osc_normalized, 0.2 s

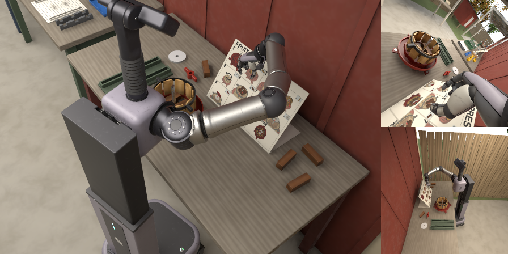R 514 -117 274, -1 -8 -100, 0 100 -8, 24, tips 13 14 104, 13 64 106, 5 37 62, -8 34 55. Base. Camera -463 -642 1245, 50 41 -77, 64 -77 0

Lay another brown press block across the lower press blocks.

[0.001, 0.002, 0.000, 0.000, 0.000, 0.000, 0.42, 0.000, 0.000, 0.000, 0.000, 0.000, 0.000, 0.000, 0.000, 0.000, 0.000, 0.000, 0.000, 0.052, -0.144, 0.021]
